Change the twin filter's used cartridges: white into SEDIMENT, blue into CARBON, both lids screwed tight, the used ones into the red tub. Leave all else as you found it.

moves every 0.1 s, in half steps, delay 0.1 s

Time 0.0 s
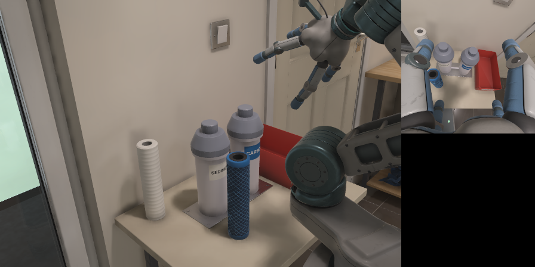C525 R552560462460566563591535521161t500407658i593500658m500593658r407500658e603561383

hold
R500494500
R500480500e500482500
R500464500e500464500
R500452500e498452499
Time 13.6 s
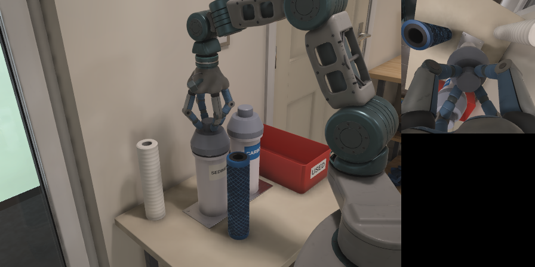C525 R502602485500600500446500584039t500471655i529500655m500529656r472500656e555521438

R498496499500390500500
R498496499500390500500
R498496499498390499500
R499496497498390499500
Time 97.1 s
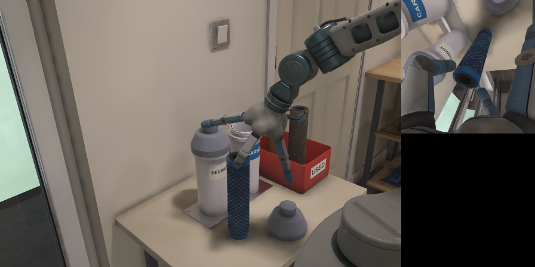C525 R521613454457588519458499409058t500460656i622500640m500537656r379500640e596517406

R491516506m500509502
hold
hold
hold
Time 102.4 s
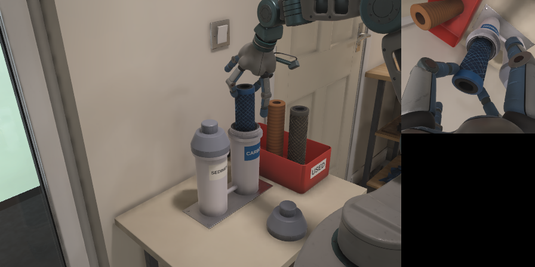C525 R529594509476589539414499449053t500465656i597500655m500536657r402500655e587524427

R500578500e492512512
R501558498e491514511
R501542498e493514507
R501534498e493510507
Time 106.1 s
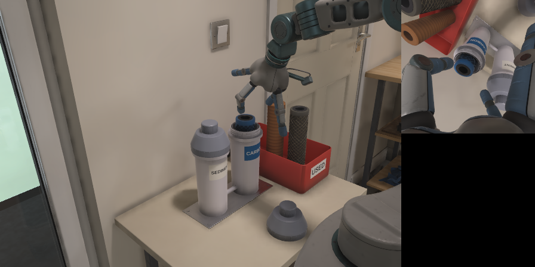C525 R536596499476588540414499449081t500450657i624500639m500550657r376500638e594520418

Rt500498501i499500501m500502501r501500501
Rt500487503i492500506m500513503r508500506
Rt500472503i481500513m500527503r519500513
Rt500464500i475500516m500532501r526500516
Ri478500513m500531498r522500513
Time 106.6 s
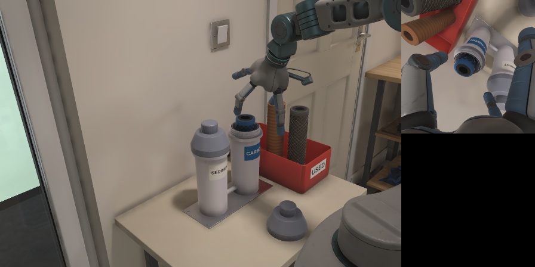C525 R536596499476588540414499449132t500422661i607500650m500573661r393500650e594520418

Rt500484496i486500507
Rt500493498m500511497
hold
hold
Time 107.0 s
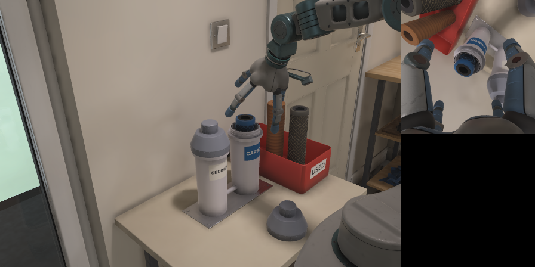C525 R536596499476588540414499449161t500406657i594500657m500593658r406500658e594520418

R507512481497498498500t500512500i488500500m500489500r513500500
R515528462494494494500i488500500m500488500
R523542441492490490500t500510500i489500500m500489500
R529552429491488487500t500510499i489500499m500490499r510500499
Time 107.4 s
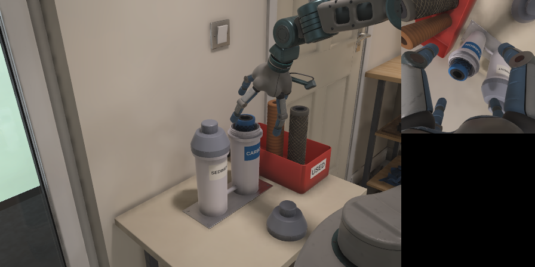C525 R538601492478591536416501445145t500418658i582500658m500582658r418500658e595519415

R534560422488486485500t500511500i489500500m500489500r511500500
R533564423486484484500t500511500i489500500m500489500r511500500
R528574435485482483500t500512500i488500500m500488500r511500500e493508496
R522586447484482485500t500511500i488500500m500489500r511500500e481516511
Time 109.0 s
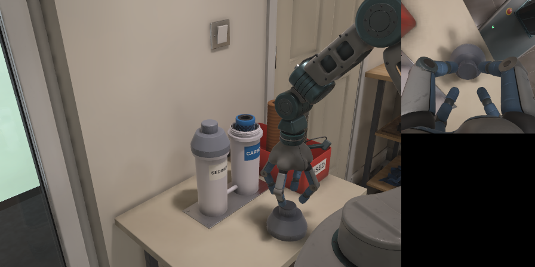C525 R552646459500600500443499418062t500460657i540500657m500541657r459500657e585527424

R502534501t500508498i488500497m500488497r512500497e488522511
R502548501t500503499i495500499m500495499r505500499
R503548499t500508498i488500497m500487497r512500497
R500536500t500497502i504500502m500504502r496500502
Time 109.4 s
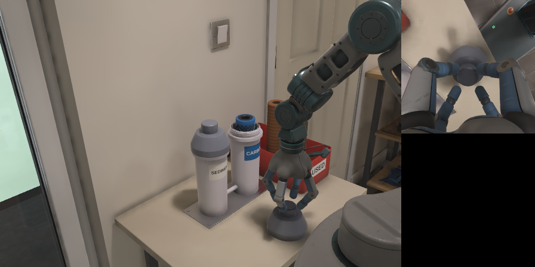C525 R553654459500600499443499418048t500465656i532500655m500532656r467500656e582532427

Rt500497501
R500504500i508500502m500508502r492500502
Rt500498500i504500501m500504501r496500501
Ri501500500m500501500r499500500
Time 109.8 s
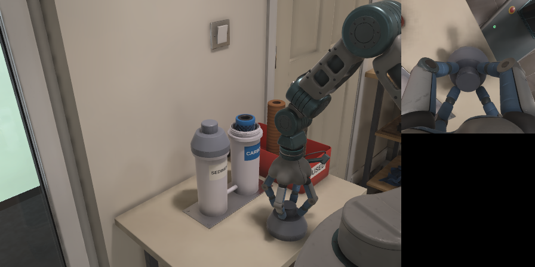C525 R553656459500600500443499418057t500462657i538500658m500538658r462500658e581533428

Rt500505500i494500500m500494500r506500500
Rt500503500i496500499m500496499r504500499
Rt500510496i483500494m500483494r517500494
Rt500504500i495500500m500495500r505500500
Ri502500501m500502501r498500501
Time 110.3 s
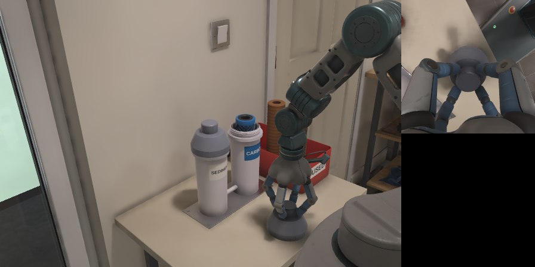C525 R553656459500600500443499418042t500469656i530500656m500530656r470500656e581533428

Rt500505499i490500497m500490497r511500497
Rt500515493i474500487m500474487r526500487
Rt500523488i463500479m500463479r537500479
R500496500i465500480m500465480
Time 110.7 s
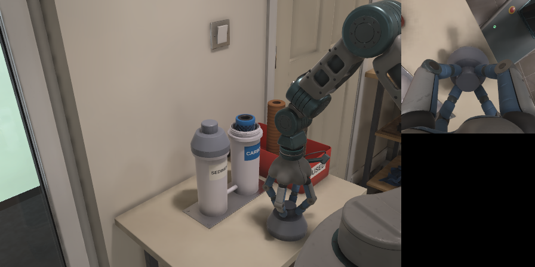C525 R553657459500600500443499418039t500471656i529500656m500529656r471500656e581533428

R500472500500496500500t500521490m500466480r534500480
R499446502500490500500
R497418505500480500500t500520490
R496402509500474500500
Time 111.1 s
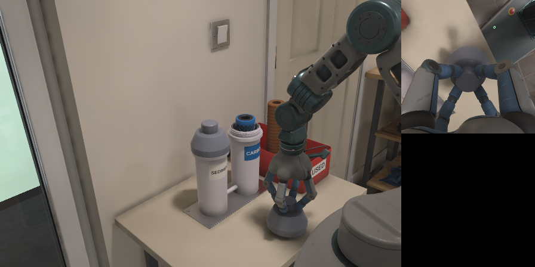C525 R553649459500600500448500415039t500471656i529500656m500528656r471500656e585528424

R492394516500472500500
R488392523500472500500e530472472
R485394531498472499500e521484482
R483398537498474499500
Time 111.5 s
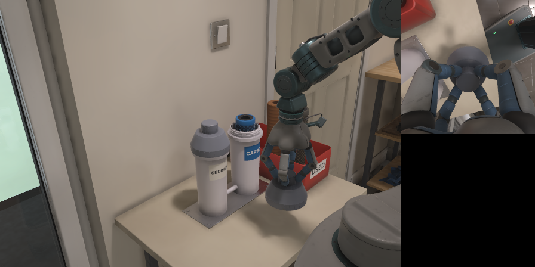C525 R551627463499600500466500406039t500471655i529500656m500528656r471500656e591521418

R480402546500476500500
R475406553500476500500
R472410558501478498500
R469416563501480498500
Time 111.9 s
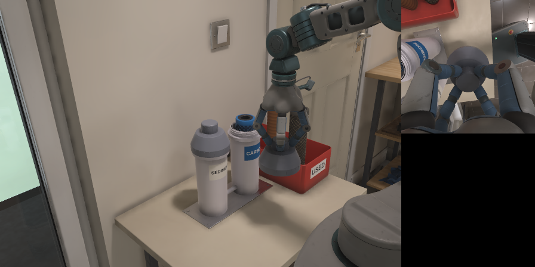C525 R547606473500600500483500401039t500471655i529500656m500528656r471500656e591520421

R465424570500482500500
R463432576500484500500
R461440582500486500500
R458452587500486500500e448532574
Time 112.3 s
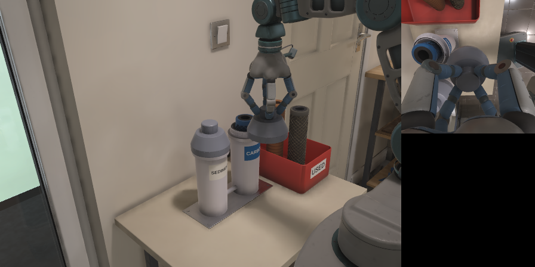C525 R540591488500600499496499400039t500471655i529500656m500528656r471500656e583522434

R455474592500488500500e440542583
R456498591502490501500e441546581
R463528569502492501500e461550565
R478550541502494501500e485560545
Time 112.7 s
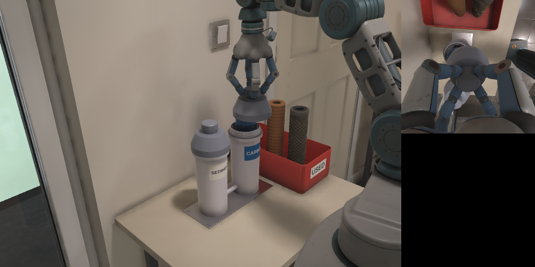C525 R531587506500600499505499400039t500471655i529500656m500528656r471500656e572531450

R494554517e503560528
R500548504
R498528499
R498510499
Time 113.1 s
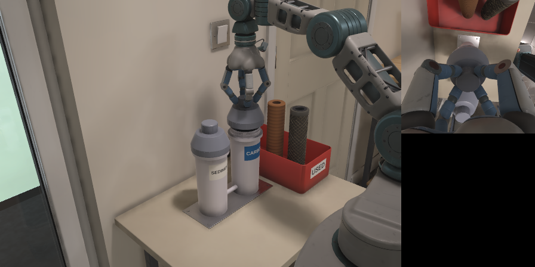C525 R529597510500600500507500400039t500471655i529500656m500528656r471500656e572542454

hold
hold
hold
R501512498i466501480r534501480
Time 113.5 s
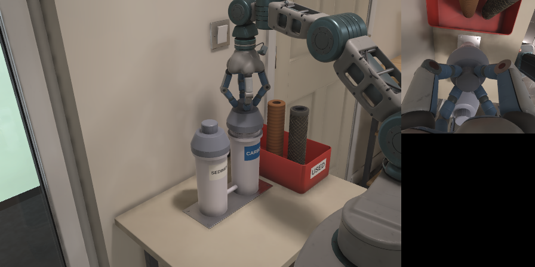C525 R529598510500600500506500400039t500471655i529500656m500528656r471500656e572542454

R500524500500508500500
R500520500500546500500i466501480r534501480
R500506500500588500500i466501480r534501480
R500504500500612500500i466501480r534501480e497500493
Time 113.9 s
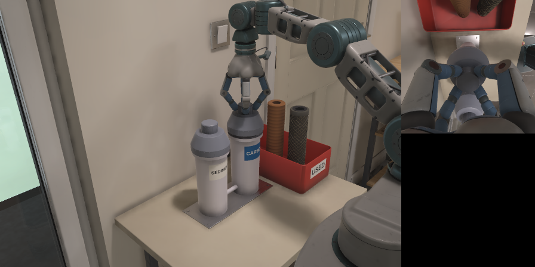C525 R529601510500600500475500403039t500471655i529500656m500528656r471500656e572544453

R500504500500616500500i466501480r534501480e499502497
R500502500500616500500i466501480r534501480e502508501
R500502500500616500500i466501480r534501480
R500504500500614500500i466501480r534501480e499504502
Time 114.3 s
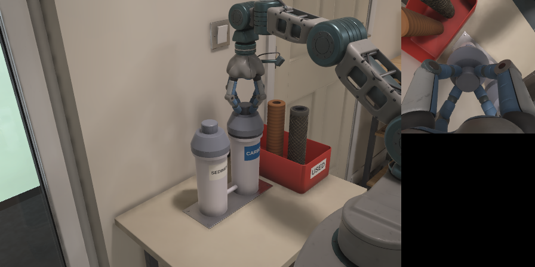C525 R529601510500600500411500454039t500471655i529500656m500528656r471500656e572543452

R500502500498614499500i466501480r534501480e499510502
R500502500498616499500i466501480r535501479e499510502
R500502500500616500500i466501480r534501480e500506500
R499502497500614500500i466501480r534501480
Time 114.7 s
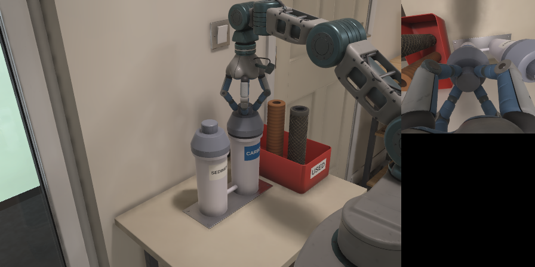C525 R529601510500600500406500535039t500471655i529500656m500528656r471500656e572545453

R498502499500614500500i466501480r534501480
R498502499498616499500i466501480r535501479
R499502497500616500500i466501480r535501480
R499502497500614500500i466502480r535501479
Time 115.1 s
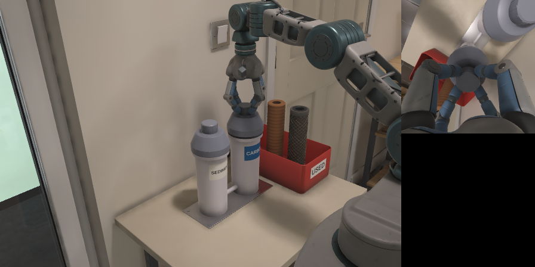C525 R529601510500600500463499593039t500471655i529500656m500528656r471500656e570546451

R498502499500614500500i466502480r535502479e503488499
R498502499498616499500i466502480r534502480
R498502499500616500500i466502480r535502479
R500502500500614500500i466502480r535502479e498504499
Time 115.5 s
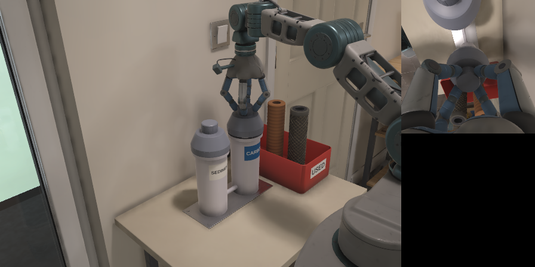C525 R529602510500600500544500590039t500471655i529500656m500528656r471500656e569545451

R498502499500614500500t500519491i466502480r535502479
R498502499499614502500i466502480r535502479
R498502499500616500500i466502480r534502479e491510499
R498502499500616500500i466502480r535502479
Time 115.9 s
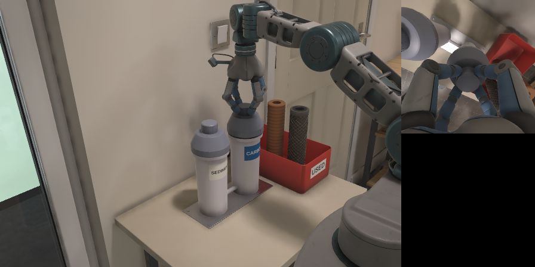C525 R529602510500600500596500528039t500471655i529500656m500528656r471500656e567546451

R498502499500614500500i466502480r534502480
R498502499500614500500i466502480r534502480
R498502499500608500500i466502480r534502480
R498500499500568500500i466502480r534502480
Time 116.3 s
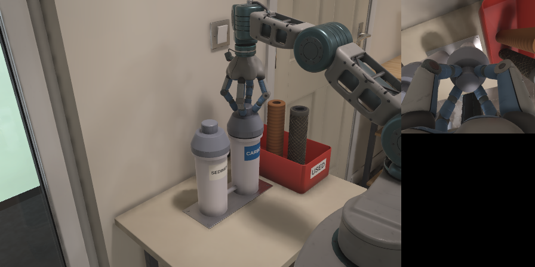C525 R529602510500600500586500449039t500471655i529500656m500528656r471500656e563546452

R498500499500526500500i466502480r534502479
Ri466502480r534502479
Ri466502480r534502480
Ri466502480r534502480
R500502500t500510496i481501492m500482492r519501492
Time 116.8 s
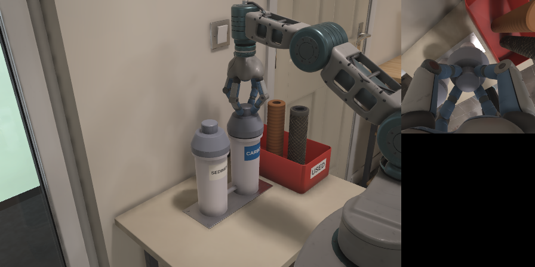C525 R529602510500600500580500440040t500470656i529500656m500529656r471500656e562546452

Rt500501500i499500500m500499500r500500499
Rt500498500i502500500m500502500r498500500
Rt500496500i504500500m500504500r496500500
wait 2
R500498500i502500500m500502500r498500500
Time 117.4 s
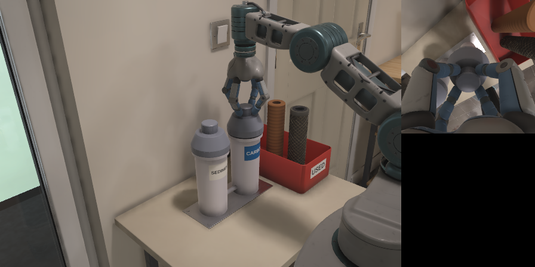C525 R529602510500600500580500440047t500466656i533500656m500533656r467500656e562546452

Rt500498501i503500501m500503501r497500501
R500500500500476500500t500497501i503500501m500504501r496500501
R500500500500432500500t500497501i503500501
R500500500500398500500t500498501m500503501
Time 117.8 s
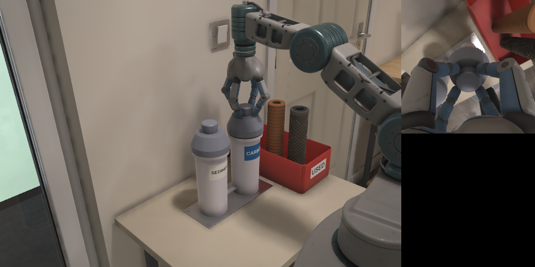C525 R529602510500600500587500450053t500464657i536500657m500536657r464500657e563546452

R500498500500386500500
R500498500500384500500
R500500500499386502500i501500500
R502498501499386502500
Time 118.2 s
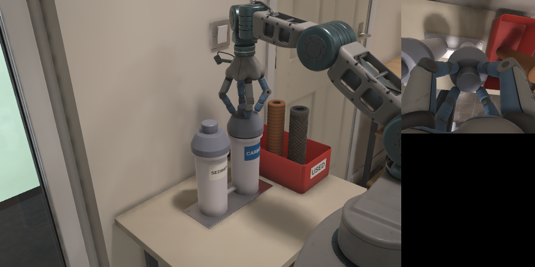C525 R529602510501600500595499530056t500462657i537500657m500538658r463500657e568545451

R502498501499386502500
R502498501500386500500e507504500
R501498503500386500500
R497500501500386500500e502506504
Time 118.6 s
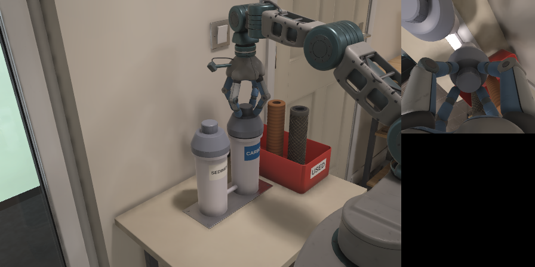C525 R529602510500600500542500591057t500462657i538500657m500538658r463500657e570544451

R499500502500386500500e501512503
R500500500500386500500e499512502
R498498499500384500500e499504502
R500500500500384500500
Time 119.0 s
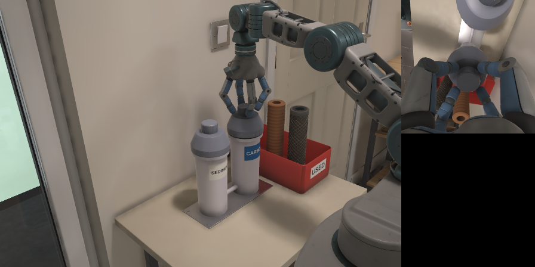C525 R529602510500600500462500592057t500462657i538500657m500538658r463500657e570546451

R500500500500386500500
R501500498500386500500
R500500500500386500500
R500500500498386499500
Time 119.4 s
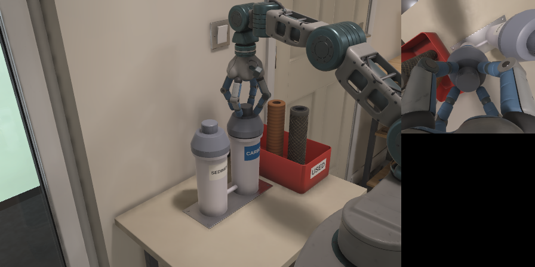C525 R529602510500600500406500533057t500462657i538500657m500538658r463500657e572546453

R500500500498386499500
R500502500500386500500
R500500500499386502500
R500500500499410502500
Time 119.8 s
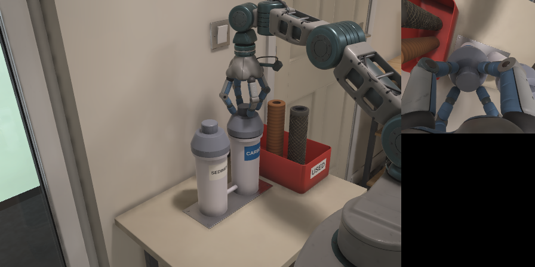C525 R529602510500600500412500452057t500462657i538500657m500538658r463500657e573546457

R498500499500454500500
hold
hold
hold
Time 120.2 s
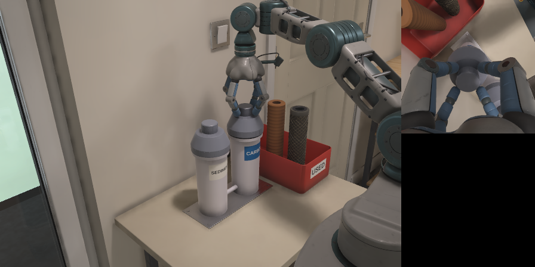C525 R529602510500600500431500428057t500462657i538500657m500538658r463500657e573546458

Rt500506500i495500500m500494500r505500500
Rt500502499i497500499m500496499r503500499
Rt500511496i484500495m500483494r516500495
Rt500504500i496500500m500495500r504500500
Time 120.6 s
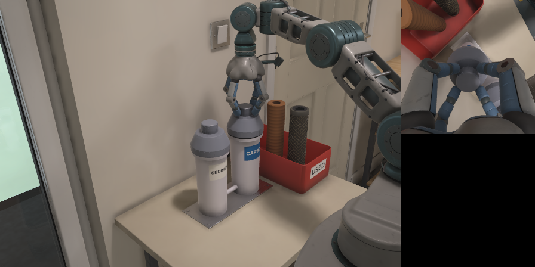C525 R529602510500600500430500428049t500466657i534500657m500534657r466500657e573546458

Rr501500502
Rt500503499i492500498m500492498r508500498
Rt500514493i477500489m500476488r524500488
Rt500523488i465500480m500464478r536500479
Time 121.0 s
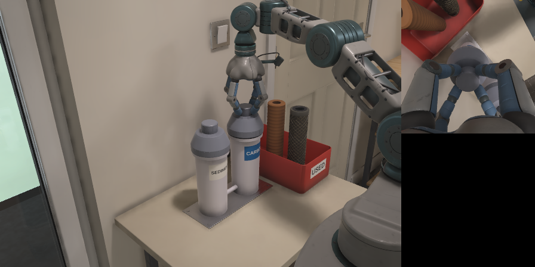C525 R529602510500600500430500428041t500470656i530500656m500529657r471500657e573546458

R500500500500508500500
R500500500500544500500t500521490r534500480
R500500500500584500500i467500481
R500500500500606500500
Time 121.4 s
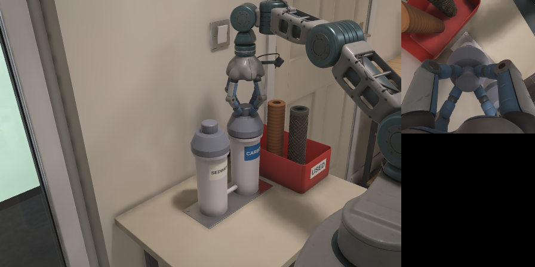C525 R529602510500600500417500444038t500471655i529500656m500528656r472500656e573546457

R500500500500610500500
R500500500500610500500
R500500500500610500500
R501500498500610500500
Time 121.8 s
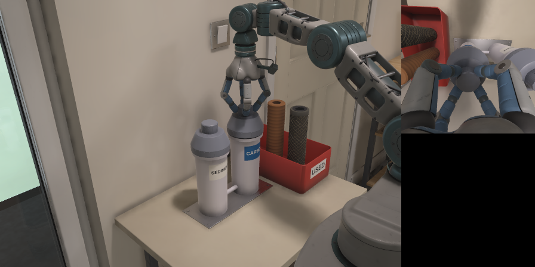C525 R529602510500600500402500521038t500471655i529500656m500528656r472500656e572545454

R501500498500608500500e498498489
R499500497500608500500
R500500500500610500500e492474490
R500500500500610500500e493460496
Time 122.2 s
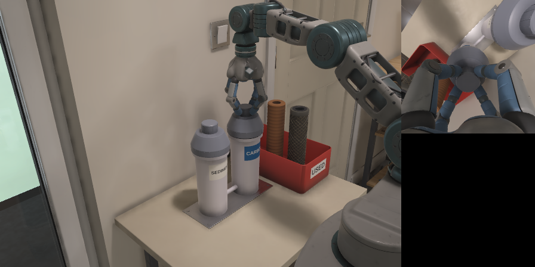C525 R529603510499600500446499584038t500471655i529500656m500528656r472500656e571543452

R498500499500608500500
R498500499500608500500
R498500499500610500500i468500482
R498500499500610500500e500502500
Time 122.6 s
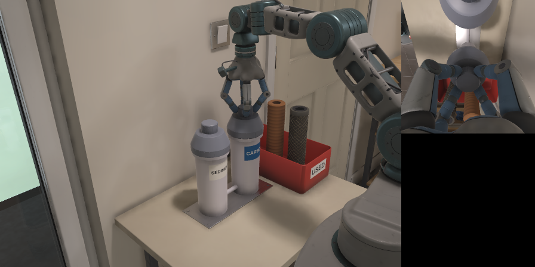C525 R529603510500600500522500597038t500471655i529500656m500528656r472500656e571538451

R498500499500610500500
R498500499500610500500
R498500499500610500500e499502502
R498500499500610500500
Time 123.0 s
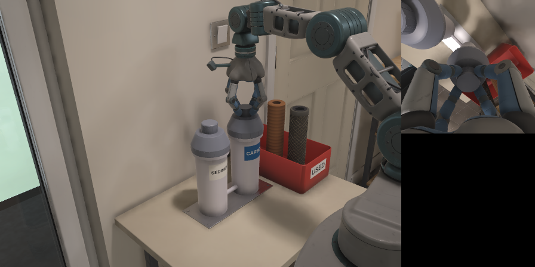C525 R529603510500600500585500552038t500471655i529500656m500528656r472500656e571539451

R498500499500606500500
R498500499500584500500e502504501
R500500500500558500500
R500500500500538500500
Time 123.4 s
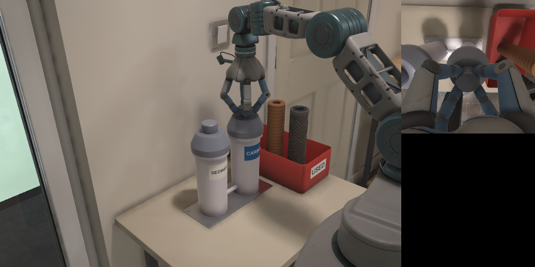C525 R529603510500600500599500488038t500471655i529500656m500528656r472500656e571539451

R500500500500528500500
R498500499500520500500
hold
R498500499500512500500
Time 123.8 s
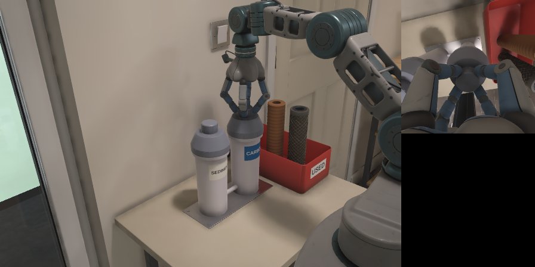C525 R529603510500600500597500477038t500471655i529500656m500528656r472500656e571539451

hold
Rt500520490i468500483m499465479r534500479
Rt500511496i483500493m500481491r519500491
Rt500500501i500500499m500501500r500500501
Rt500498500i502500500m500502500r498500500
R500500500t500496500i503500500m500504500r496500500
